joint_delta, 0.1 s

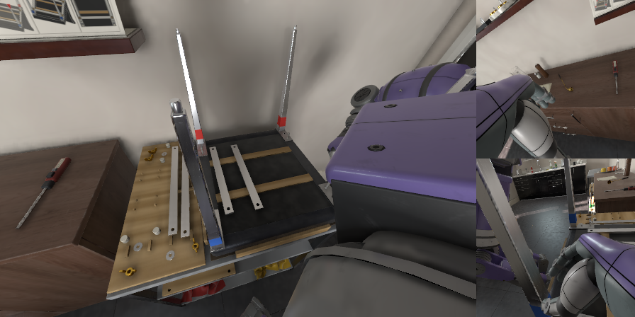R joints 94 120 -98 91 143 -98 -82, 93 -472 180, -55 39 -74, 59 81 0, 34, tips 15 22 124, 23 71 125, 6 71 125, -10 42 59. L joints 28 125 36 76 118 -89 8, 435 407 580, 0 0 -100, -100 0 0, 96, tips 15 12 123, 21 -106 124, 4 -106 125, -13 -107 122. Torso joints 383. Base. Head -50 45. Camera 153 -62 522, 45 -54 -71, -77 -64 0

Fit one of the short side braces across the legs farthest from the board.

R496522564465513464527501t500499500i500501500m500501500r500499505 B500500500
